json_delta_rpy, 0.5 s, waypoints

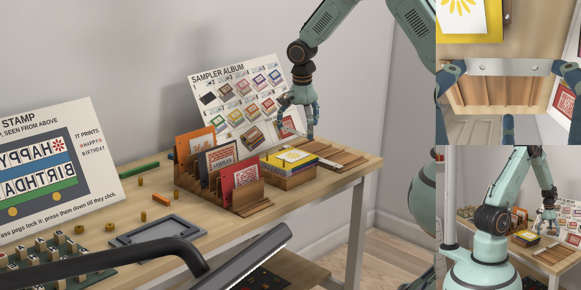R 451 -48 108, -1 -9 -100, 74 -67 5, 115, tips 0 -68 146, 59 35 146, -52 30 147. Base. Camera -405 1675 821, 52 -77 -38, -82 -57 1

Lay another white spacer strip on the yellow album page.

{"arm": {"position": {"x": -20.9, "y": 109.3, "z": 2.9}, "rotation": {"roll": 0.3, "pitch": 0.2, "yaw": 0.0}, "grip": 0.79, "thumb": {"thumb_x": 0.0, "thumb_y": 1.0, "thumb_z": 0.0}, "index": {"index_x": -2.1, "index_y": -2.8, "index_z": 0.8}, "middle": {"middle_x": -1.2, "middle_y": 1.1, "middle_z": 0.0}}, "base": {"forward": 0.0, "left": 0.2, "turn_left": 0.0}}
